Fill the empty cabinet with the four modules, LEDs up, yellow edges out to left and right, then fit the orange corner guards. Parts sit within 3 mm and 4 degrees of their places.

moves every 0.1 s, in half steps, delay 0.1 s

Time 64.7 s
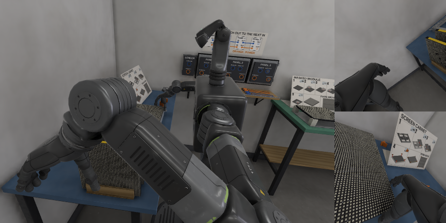C526 R496640567487598488431500572093t514492624i525600626m506601626r490540566l478539559e598584551 L456571319500600500599500488096t515512623i521394624m504394625r487393622l472396602e540563290

R505460507e505500495
R503460506i499500500
R501464504
R500480502
hold
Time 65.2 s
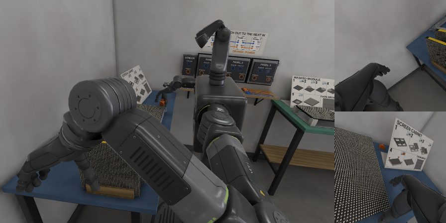C526 R497631568487599488430500572094t514493624i524601626m506601626r490540566l478539559e599583550 L456571319500600500599500488096t515512623i521394624m504394625r487393622l472396602e540564290

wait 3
R498500502
R496502503
hold
hold
R498498500
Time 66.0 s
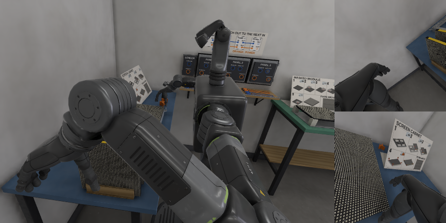C526 R497631568487599488430500572094t514493624i524601626m506601626r490540566l478539559e599583550 L456571319500600500599500488096t515512623i521394624m504394625r487393622l472396602e540564290

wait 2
Li501500500r500508501l500501501
Li502500500m501500500r500538496l502520507
Lm502500500r502562471l505552498
Li502500500r503551451l507561471
Lr503523453l505538452
Ll502511465
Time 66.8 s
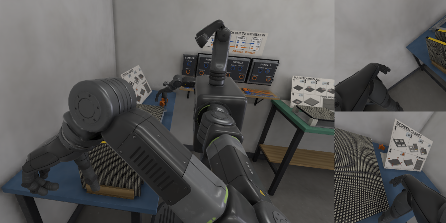C526 R497631568487599488430500572094t514493624i524601626m506601626r490540566l478539559e599583550 L456571319500600500599500488096t515512623i524395624m506394625r490459582l478459587e540564290

Ll500499484
Lr500500498
R494492497 Lr500500499
R487480490500500498500 Ll500500499
R473462477502498498500e474496516
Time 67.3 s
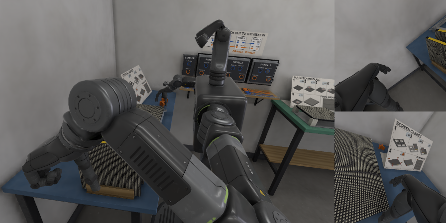C526 R496630568487598488430500572094t514493624i524601626m506601626r490540566l478539559e598583551 L456571319500600500599500488096t515512623i524395624m506394625r490460567l479461560e540564290

R459442465504496497500
R451426454503494496500
R449416448503494494500
R450412444505494495500e426470534
R454410442505494495500
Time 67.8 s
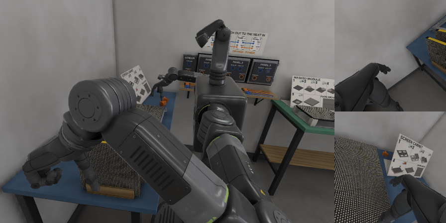C526 R486613557491599491428500569094t514493624i524601626m506602626r490540566l478539559e583576559 L456571319500600500599500488096t515512623i524395624m506394625r490460566l478461560e540563290

R459410439505494495500
R465408438503492496500
R471410437503492496500
R477412434503494496500
R484420425505494495500
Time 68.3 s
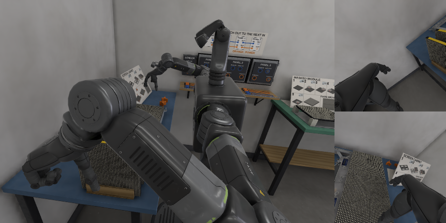C526 R477589541495600495424500565094t514493624i524601626m506602626r490540566l478539559e562564564 L456571319500600500599500488096t515512623i524395624m506394625r490460566l478461560e540564290

R489436419505494493500
R494454412503494496500e428438490
R500474407503494496500e436438486
R505490419503494496500
R506498437
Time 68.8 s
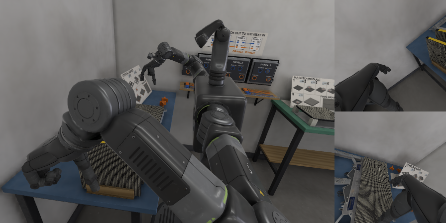C526 R476576519499600499420500561094t514493624i524601626m506602626r490540566l478539559e544549562 L456571319500600500599500488096t515512623i524395624m506394625r490460566l478461560e540564290

R503500463
R500500486
hold
hold
hold
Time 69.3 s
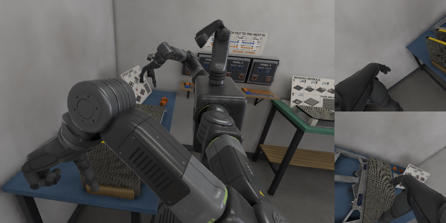C526 R477576512500600500420500560094t514493624i524601626m506602626r490540566l478539559e540546561 L456571319500600500599500488096t515512623i524395624m506394625r490460566l478461560e540564290

hold
hold
L495496511504500501500
L488492532515502504500
L478482561531502506500
L470470591549502507500
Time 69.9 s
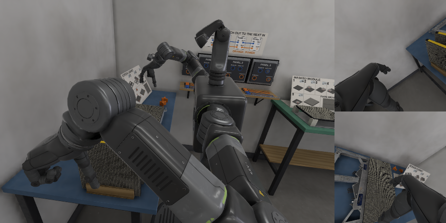C526 R477576512500600499420501560094t514493624i524601626m506602626r490540566l478539559e541546561 L454570324498600507599503488096t515512623i524395624m506394625r490460566l478461560e538563290

L465454616568502507500
L468434636583502503500
L475412645596502495500
L483388642609502485500
L487370625617502472500
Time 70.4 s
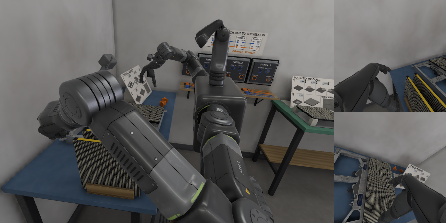C526 R477576512500600499420501560094t514493624i524601626m506602626r490540566l478539559e541546561 L447552359498572570599511491096t515512623i524395624m506394625r490460566l478461560e529563291

L487358599620502462500
L485358569619504452500
L479368541614506446500e461498509
L470384518603508444500e463494509
L466408501590508446500e469496508
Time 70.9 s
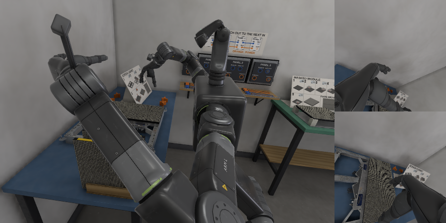C526 R476576512500600499420501560094t514493624i524601626m506602626r490540566l478539559e541546561 L443514380510475596597480485096t515512623i524395624m506394625r490460566l478461560e518562294

L464432491574508452500e475500507
L468454488557506462500e479500507
L476472489541504472500e487498506
L487486496522504485500
L496494499
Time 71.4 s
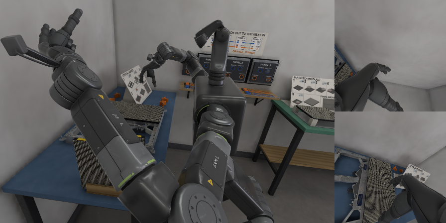C526 R476576512500600499420501560094t514493624i524601626m506602626r490540566l478539559e541546561 L435499377498428569584461463096t515512623i524395624m506394625r490460566l478461560e513562296

hold
L502498500500498500500
hold
L500498500500500500500
L498494500504502497500
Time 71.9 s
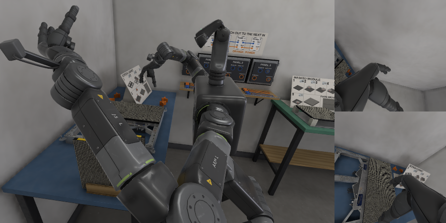C526 R476576512500600499420501560094t514493624i524601626m506602626r490540566l478539559e541546561 L435498376497427568584461462096t515512623i524395624m506394625r490460566l478461560e513562296

L497484496511504492500
L495472493520506487500
L493460491532508482500
L488452487541512476500
L486448484549516471500
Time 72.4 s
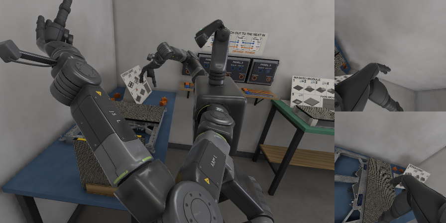C526 R476576512500600499420501560094t514493624i524601626m506602626r490540566l478539559e541546561 L433492374492417555577460451096t515512623i524395624m506394625r490460566l478461560e510562297

L479446479556522464500
L475448477563526457500
L469452478568530450500
L465460482571534444500e468486518
L462474491571538440500e466484521
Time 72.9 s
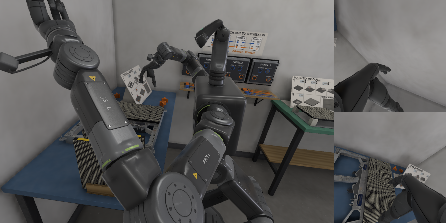C526 R476576512500600499420501560094t514493624i524601626m506602626r490540566l478539559e541546561 L425478367464407510548473417096t515512623i524395624m506394625r490460566l478461560e502559301

L460486503572542434500e466486521
L462498517571544430500e463486525
L466512533569548424500e461486527
L468536549568548418500e465486527
L467572567564546405500e464488529
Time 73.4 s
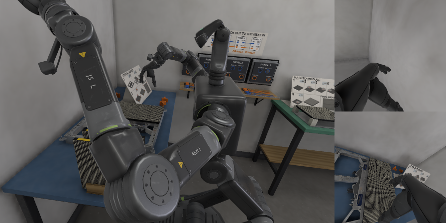C526 R476576512500600499420501560094t514493624i524601626m506602626r490540566l478539559e541546561 L413480370414452487506516402096t515512623i524395624m506394625r490460566l478461560e493555308

L470612581558540389500e466488529
L485640585549532382500e469490528
L505654582535522384500e475492524
L517674566516508393500e477502521
L517702540491496406500e484508514
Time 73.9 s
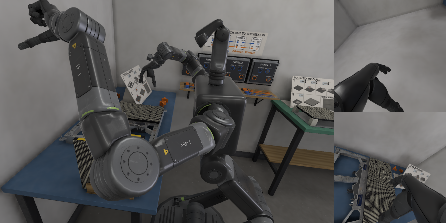C526 R476576512500600499420501560094t514493624i524601626m506602626r490540566l478539559e541546561 L409517391413549511517550415096t515512623i524395624m506394625r490460566l478461560e486554314

L518712512471488421500e491510507
L525696489465486434500e496508503
L531664478467486448500e498510500
L533630473472488457500
L529592478478490469500
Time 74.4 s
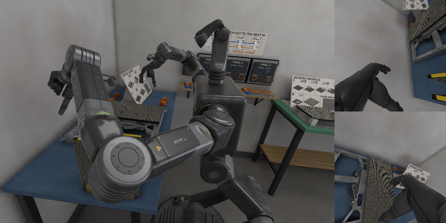C526 R476576512500600499420501560094t514493624i524601626m506602626r490540566l478539559e541546561 L417568391458590486547508412096t515512623i524395624m506394625r490460566l478461560e484557315

L524562483483494478500
L515530490490496489500
hold
L502498500
hold
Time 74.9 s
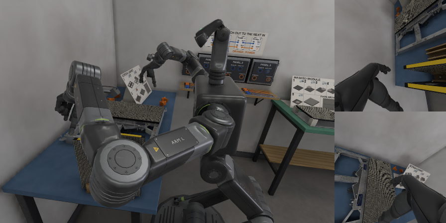C526 R476576512500600499420501560094t514493624i524601626m506602626r490540566l478539559e541546561 L422580387471592475551493414096t515512623i524395624m506394625r490460566l478461560e484558315

hold
hold
hold
L502498498
L501498496
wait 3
L502500486501506496500t500496501i500507501m500504500
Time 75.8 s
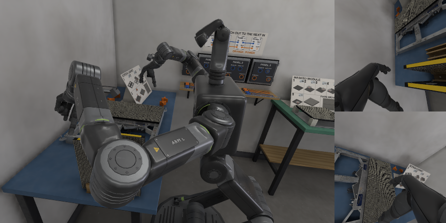C526 R476576512500600499420501560094t514493624i524601626m506602626r490540566l478539559e541546561 L422580387471592475551493414096t515512623i524395624m506394625r490460566l478461560e484558315

L504500467501510494500t500491501i500513501m500509500
L504500441503516490500t500489501i500514500m500512500
L506502423504522485500t500487500i500511500m500512500
L506506406506528481500t500488500i500512500m500512500
L505506400504530481500t500488500i500513500m500512500e533504473
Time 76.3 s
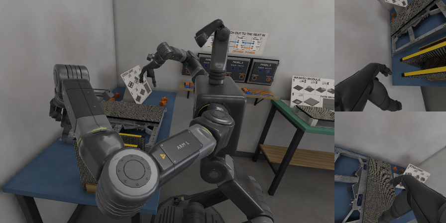C526 R476576512500600499420501560094t514493624i524601626m506602626r490540566l478539559e541546561 L423580374476595481538491408072t515497624i524412625m506409625r490460566l478461560e491561308

L506506396501530480500t500487500i500510500m500512500
L507506400501530480500t500490500m500510500
L505508402499530480500i499504500m500503500r500500499l501500499
L505506400497530480500t500501500i500501500m500501500
L504502407495530480500t500499500i500501500m500502500
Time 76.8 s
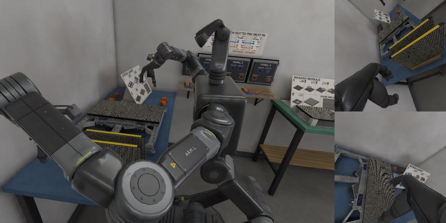C526 R476576512500600499420501560094t514493624i524601626m506602626r490540566l478539559e541546561 L424583348489599487510488401043t515482624i523426625m506423625r490460566l479461560e494561306

L503500417496526482500t501488498i500506499m500508498r500500498l500500498
L504498439496520486500t500498500i500499500m500501500r500500501l500500501
L505498459497514492500r500500501l500500501
L503498479
L501498494498502498500
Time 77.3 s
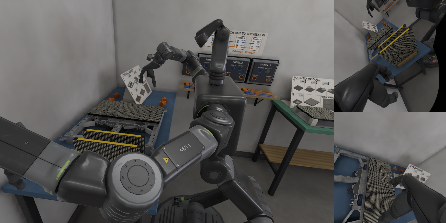C526 R476576512500600499420501560094t514493624i524601626m506602626r490540566l478539559e541546561 L425583330499599487490487401040t515480624i524425625m506425625r490460566l479461560e490560310

hold
hold
hold
B498494500
B496484500
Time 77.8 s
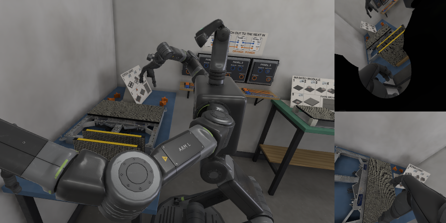C526 R476576512500600499420501560094t514493624i524601626m506602626r490540566l478539559e541546562 L425583330499599487489487401042t515481624i524425625m506424625r490460566l479461560e490560311

B493473501
B490463501
L505492509 B487453500
B484445500
B483441501
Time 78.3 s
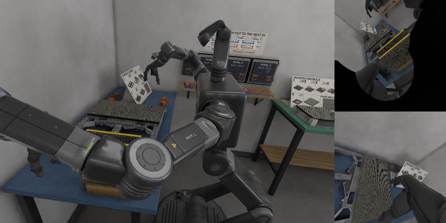C526 R483576530500600499420501560094t514493624i524601626m506602626r490540566l478539559e550547582 L432583348499599486489486401042t515481624i524425625m506424625r490460566l479461560e498560331

B482437501
B483436501
B482436501
B483440501
B485445501
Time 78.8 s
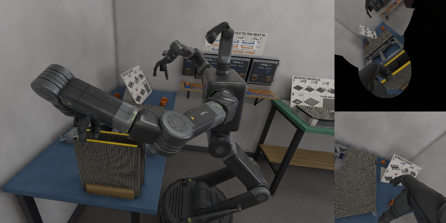C526 R496577562500600499420501559094t514493624i524601626m506602626r490540566l478539559e562546614 L446583380499599486490486401042t515481624i524425625m506424625r490460566l479461560e512560363

B487451501
B489460501
B491470500
B495482500
B498492500
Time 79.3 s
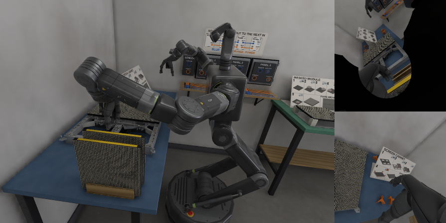C526 R505577584500600499419501559094t514493624i524601626m506602626r490540566l478539559e569546632 L455583401499599486490486401042t515481624i524425625m506424625r490460566l479461560e520560381

R497496492502500500500
hold
hold
hold
R505500505
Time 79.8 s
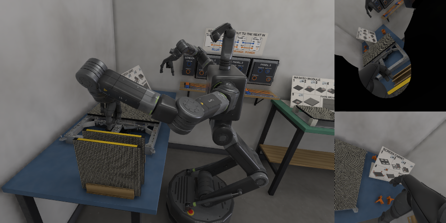C526 R505576583500600500419500559094t514493624i524601626m506602626r490540566l478539559e569546633 L455584401499599487490487401042t515481624i524425625m506424625r490460566l479461560e520560381

hold
hold
hold
L502508498
L504518498
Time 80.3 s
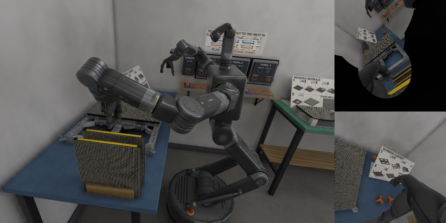C526 R505576584500600500419500559094t514493624i524601626m506602626r490540566l478539559e569546633 L455583401499599486490486401042t515481624i524425625m506424625r490460566l479461560e520560381

L503534496
L501544496500498502500
L502550498
L502548500
L502538500
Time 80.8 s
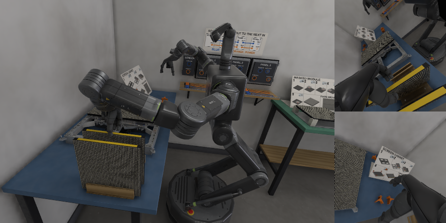C526 R505576584500600500419500559094t514493624i524601626m506602626r490540566l478539559e569546633 L455594400499599486491486401042t515481624i524425625m506424625r490460566l479461560e523565379

L502524500
L502510502
hold
hold
hold
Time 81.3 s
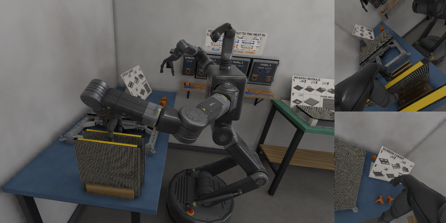C526 R505576584500600500419500559094t514493624i524601626m506602626r490540566l478539559e569546633 L455599400499599486491486401042t515481624i524425625m506424625r490460566l479461560e523566378

Lt500495500i500505500m500505500
hold
Lt500495500i500505500m500505500
Lt500496500i500505500m500505500
Lt500496500i500505500m500505500
Lt500496500i500505500m500505500
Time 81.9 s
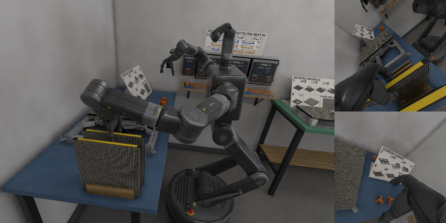C526 R505576584500600500419500559094t514493624i524601626m506602626r490540566l478539559e569546633 L455599400499599487491486401026t515474624i524433625m506433625r490460566l479461560e523566378

Lt500496500i500505500m500505500
Lt500496500i500505500m500505500
Lt500496500i500505500m500505500
Lt500496500i500505500m500505500
Lt499495500i500506500m500505500
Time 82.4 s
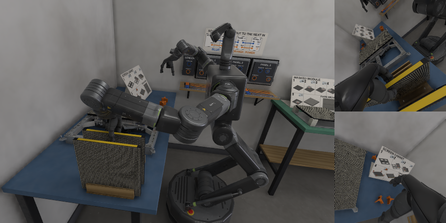C526 R505576584500600500419500559094t514493624i524601626m506602626r490540566l478539559e569546633 L455599400498599487491486401014t515469625i524440626m506440626r490460566l479461560e523566378

Lt500498500i500501500m500501500
Lt501487496i499505498m500505497r500500499l500500499
Lt502475490i498511495m500510494r500500497l500500497
Lt503468486i497515493m499514492l501500497
Lt503470487r500500497
L502492500t503470487i496516494m499515493r500500497l501499498
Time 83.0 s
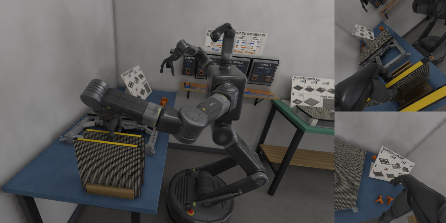C526 R505576584500600500419500559094t514493624i524601626m506602626r490540566l478539559e569546633 L455599400499599487491487401010t515467624i524442625m505442625r490460563l479461557e523566378

L500484500l500500498
L500464502r500500497l500500498
L502440504l500500498
L503416508498498500500r499500497l500499498
Re500498500 L504406514498496500500e484460514
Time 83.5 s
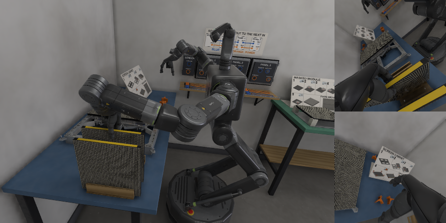C526 R505576583500600500419500559094t514493624i524601626m506602626r490540566l478539559e569546633 L455591400499599487491487401010t515467624i522442626m505442625r491460559l479460554e521563380

L506412530498490500500
L509432551498482500500r500499499l500499498
L510454575500474500500
L510472594500468500500
L508484594500462500500i498517493r500499499
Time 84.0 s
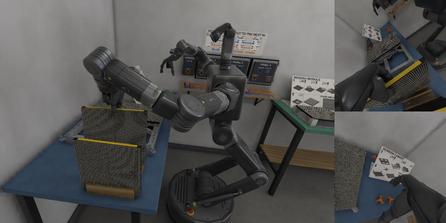C526 R505576584500600500419500559094t514493624i524601626m506602626r490540566l478539559e569546633 L457575412501599486506486401010t515466624i522441626m505442625r490459557l478459551e520558381

L504490580500460502500e507498495
L500492561500460502500e504494498
L496492545498460500500r500498499l500499500e498494502
L490494535498460500500e495494505
L490494532498462500500e497494504
